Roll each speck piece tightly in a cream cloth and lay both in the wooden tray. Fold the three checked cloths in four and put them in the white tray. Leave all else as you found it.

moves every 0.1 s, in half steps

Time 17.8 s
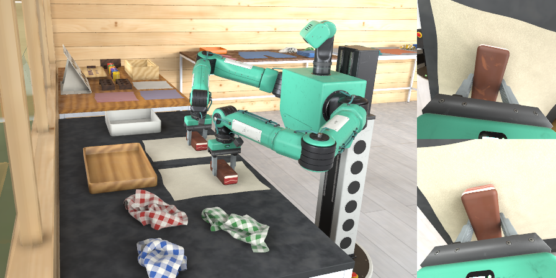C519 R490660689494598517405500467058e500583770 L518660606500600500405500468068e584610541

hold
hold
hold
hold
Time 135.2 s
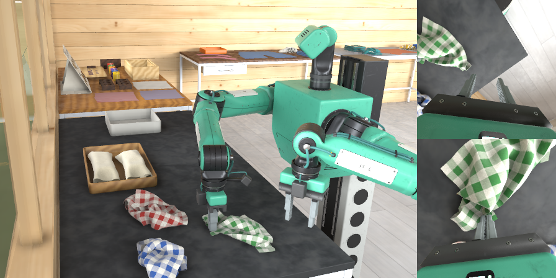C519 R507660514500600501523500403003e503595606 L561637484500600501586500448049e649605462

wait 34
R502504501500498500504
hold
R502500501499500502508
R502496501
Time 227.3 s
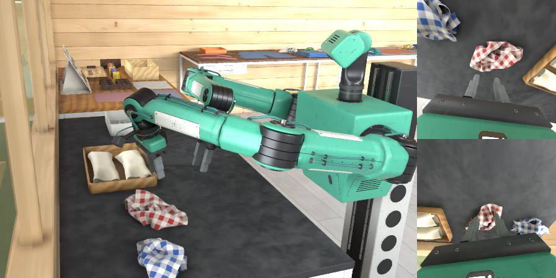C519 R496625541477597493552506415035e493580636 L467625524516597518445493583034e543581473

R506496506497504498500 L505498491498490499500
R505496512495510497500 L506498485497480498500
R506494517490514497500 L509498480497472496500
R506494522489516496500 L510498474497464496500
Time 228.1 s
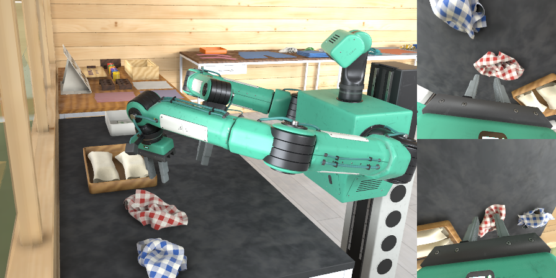C519 R498623549481597484533491406035e493583647 L470625514512597520414500551034e548579465

R509492521489518491503 L510500469498462495497
R509492521489518491500 L509500468498462495500
R507494520490516492500 L509498471498462495500
R508494518490516492500 L510498469498460495500e512494482
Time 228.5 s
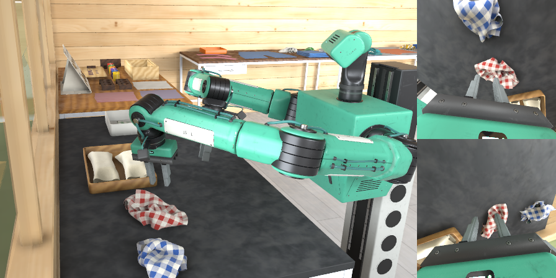C519 R499622552484596479522483404038e494585654 L471625508510597522404504529031e551579460

R508494518490516492500 L510498466498460495500e518492480
R509494517490516492500 L509498468498460495500
R507494516490516492500 L510498469498462495500
R508492514490516492500 L509498468499462493500
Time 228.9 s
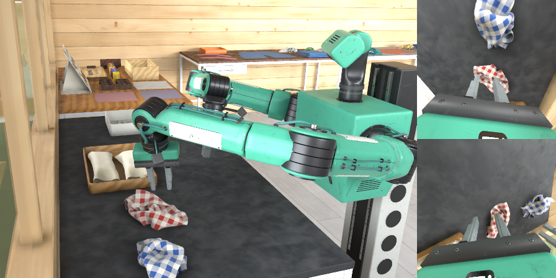C519 R501621556487595473508474404038e495587660 L473625501507597523400508497031e555578455

R509492512491514491500 L509498468501462494500
R511494513491514491500 L510498466501460494500e517496482
R509496512491514491500 L511498465501460494497
R510494510490514492500 L511498465499462493500
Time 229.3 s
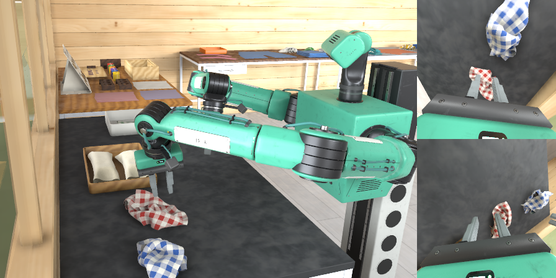C519 R502620559490594468496468405038e496588665 L474625494505597526406513469028e560577450

R509492509492514493500 L511498465501462494500
R509494509493514492500 L510500462501462494500
R511494509491514491500 L511500460502462492500
R511494509491514491500 L511502463502462492500e519498483
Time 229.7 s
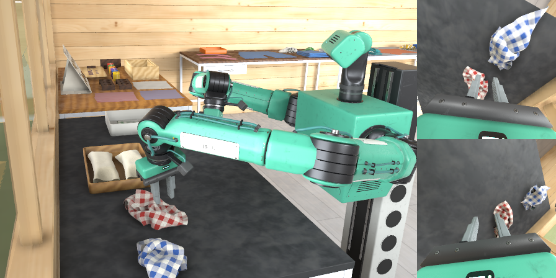C519 R504619560492593464485463408038e498590669 L476625486503596528419518445028e564577445

R509494509493514492503 L512502461502460492500e521496482
R509494509493514492500 L512500461504460493500
R511494509491512491500 L512502458504462493500
R510494508491512491500 L512502458505462491500
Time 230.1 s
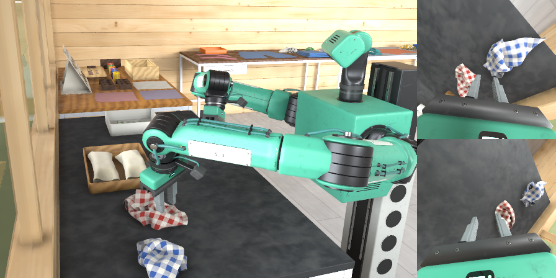C519 R506618562494591459474459413041e499591674 L478626477499595530438523425028e569577441

R510494508494512490500 L511502460505462491500
R510494508494514490500 L511504460505462491500
R510494508493512492500 L511504463504466493500e516498488
L508502477503478495500e510498494
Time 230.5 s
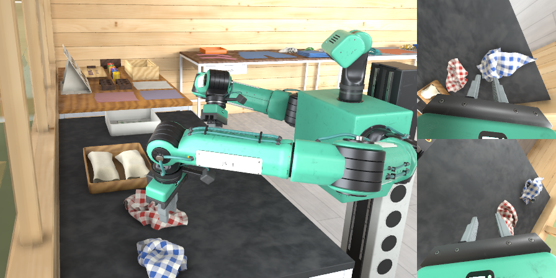C519 R507617563496590456463458417041e501592677 L480627469497594533461529412028e574578437

R503496502499502497500 L504498493
R502498501
hold
L504498497500496500497
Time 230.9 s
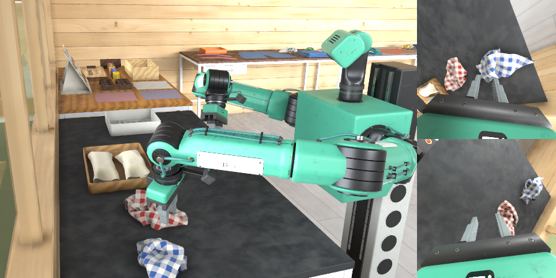C519 R507617564497590456463458417041e501592677 L480627469497594533463530412026e574578437

R505496503497504498500e504498509 L506498485502484497500
R508494507494510494500 L509502471504470493500
R510494508493512492500 L510504462506464490500
R510494508494512490500 L510506462506462490500
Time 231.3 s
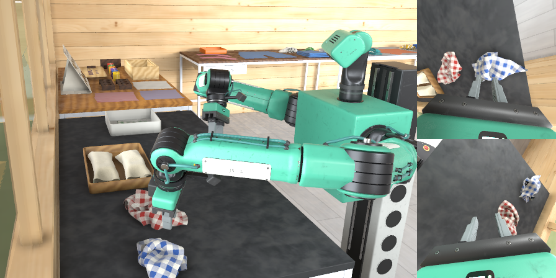C519 R508617565498588453456457421041e502592680 L481628463495593535484534407025e577578435

R508494507494512490500 L510506462508462490500
R510494508494512490500 L511506465508462490500
R510494506494510490500 L510506466508464490500e511502492
R510494508494510490500 L507506467509464489497
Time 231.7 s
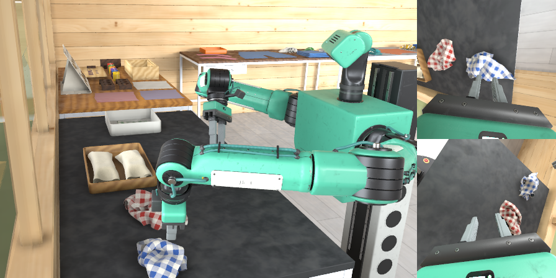C519 R510616566500586449446457427041e504593683 L483630455492592538511539409024e581579432

R507496508496510491500 L507506467509464489497
R508496507495510493500 L506506469509462489500
R508494507495510493500 L507508472509462489500
R510494508496510491500 L506508473509464489500
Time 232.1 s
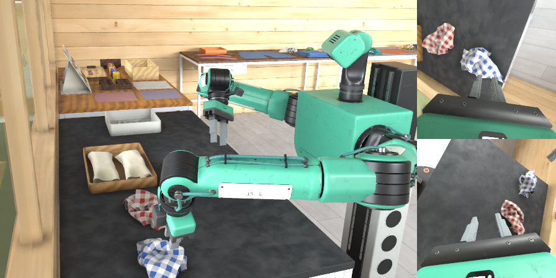C519 R511615567502584446439458433041e505594686 L484632449488590541539543418022e584581430

R507494508496508491500 L505508475510464487500e501502498
R507496508496508491503 L504508477510464487500
R507496508495508493500 L502508480510464487500
R508496507495508493500 L502508480510464487500
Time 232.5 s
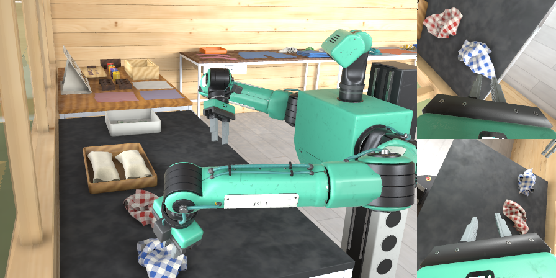C519 R512614569503582443432460438041e507595689 L484634444486589544562543435022e585581429

R507494508496508491500 L501510482510464487500
R507494508496508491500 L500514484511464488500
R507496508495508493500 L499518486512466486500
R505496507497508494500 L497520485512466486500e492510502
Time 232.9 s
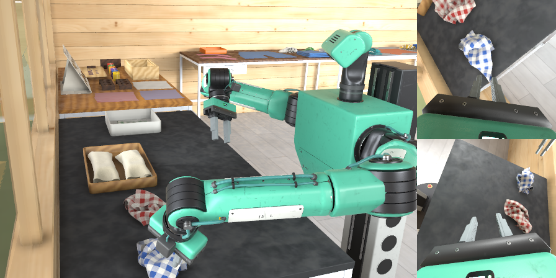C519 R513614570505580441426463444044e509596692 L484637440483586547581540456022e586584428

R505494507497506494500 L496522486512466486500e492510502
R505494507498506492500 L496526486512466486500e492510502
R507496508496506491500 L496530486512466486500e493518501
R507496508497506494500 L493532487512466486500
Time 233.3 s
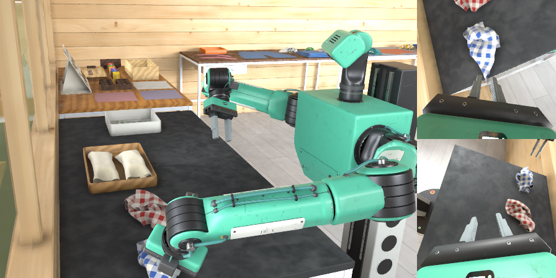C519 R514613572507579438422466448044e511597694 L483644437479584550592534481022e585586428

R505496507497506494500 L495534488515466485500e492534498
R505496507497506494500 L494534490515466485500e492536498
R505496507497506494500 L493536487515466485500
R505496507497506494500 L491536491515468485500
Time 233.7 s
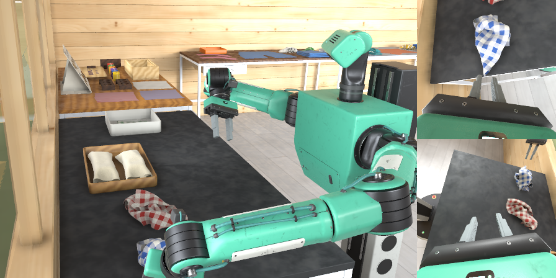C519 R515612573507577436418468452044e513597696 L481651434475581554597524508022e585592427

R505496507498506495500 L492534493515470485500
R505498507498504495500 L494532494512472486500e487534502
L496522495509480489500e489532503
R503498504499502497500 L499514497506488494500
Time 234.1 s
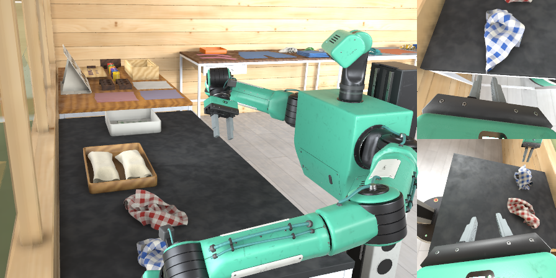C519 R515612574508576436416471454044e514598698 L479657433474579556596514526022e583598427

L499504502503494499500
hold
L502496501
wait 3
L501500503
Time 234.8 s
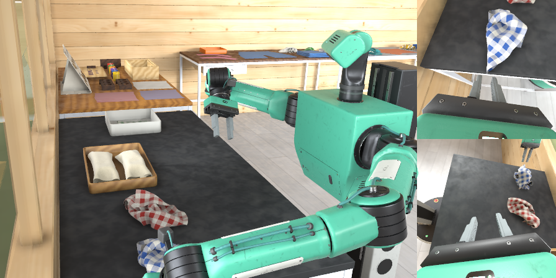C519 R515612574508576435416471455044e514598698 L479658433472578556595514528022e583599427

L501502507
L500506512
L500508516
L497508521
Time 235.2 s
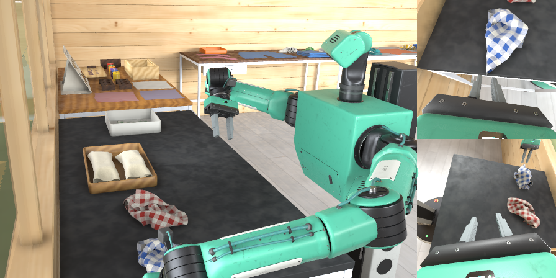C519 R515612574508576435416471455044e514598698 L479659435473578556595514528022e583599427

L495506525
L495504525
L496502520
L497500514
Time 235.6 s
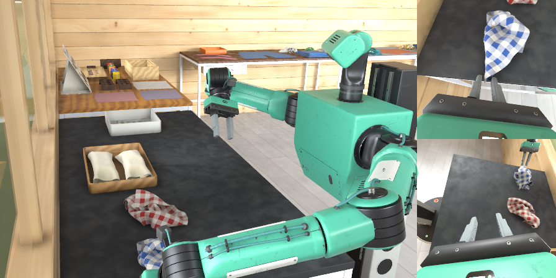C519 R515612574508576435416471455044e514598698 L478661439472578556595514528022e583600427

L499498511500500500491
hold
L499498502
L500498500500500500493
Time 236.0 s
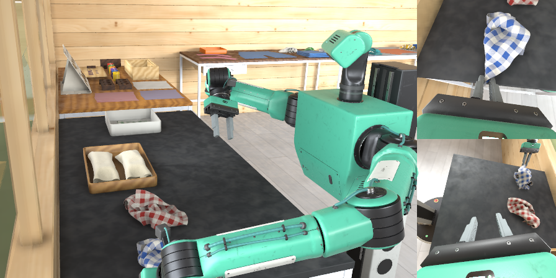C519 R515612574508576435416471455044e514598698 L477661441472578556595514528013e582600428

L500498500500500500495
hold
hold
L502498501500500500495
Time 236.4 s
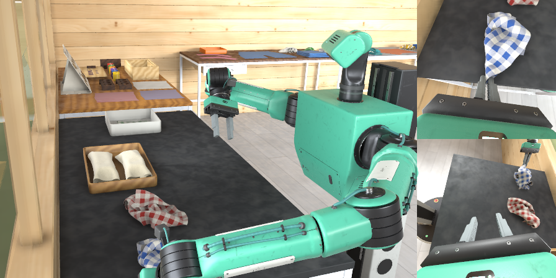C519 R515612574508576435416471455044e514598698 L477661440473578556595514528006e582600428

hold
L500498500
hold
hold
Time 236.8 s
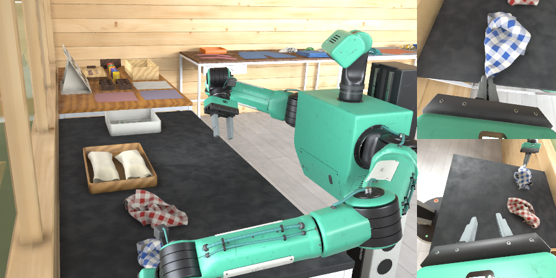C519 R515612574508576435416471455044e514598698 L476661440473578556595513528002e582600428

hold
L501492503
L503486504497500501500
L503474506496500500500
L502462508494498499500e501472503
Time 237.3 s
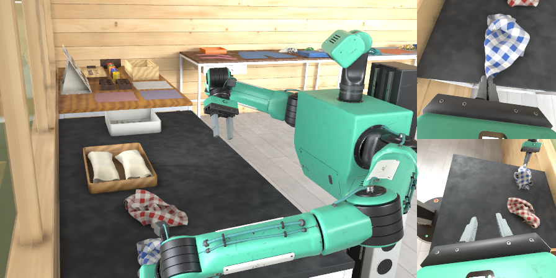C519 R515612574508576435416471455044e514598698 L476659441472579555595514528002e582598428

L504448514491498500500e503458502
L505434519488498500500
L507420524487500499500
L508410527487500499500
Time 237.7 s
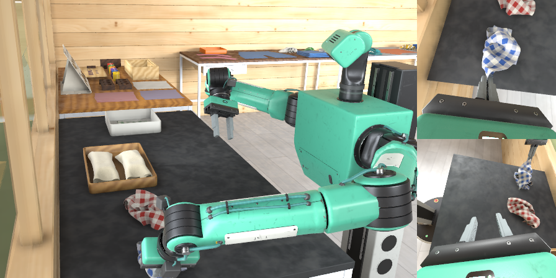C519 R515612574508576435416471455044e514598698 L477646444472583548595516528002e585589427

L509402530486500501500
L513396535485500503500e513436510
L515396538485500503500e511434513
L516394541485500503500e510440515
